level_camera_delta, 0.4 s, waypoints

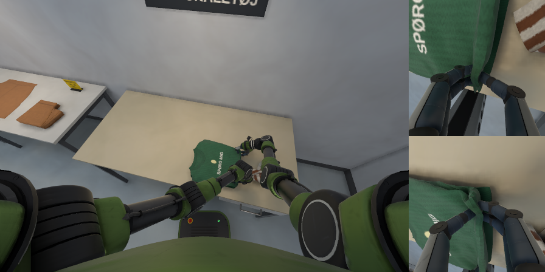R 257 957 462, -27 96 6, 94 28 -21, 1, tips 0 -9 142, 12 9 144, -12 10 145. L 209 957 256, -26 96 6, 94 27 -21, 3, tips 0 10 142, 12 -10 145, -12 -10 145. Base. Head 0 57. Camera 1831, 0 84 54, 100 0 0

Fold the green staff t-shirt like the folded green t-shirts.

R479492505502500501499t500523487i500482491m500481491 L478492506502500500497t500478487i500519490m500519491 B500500500 E499500
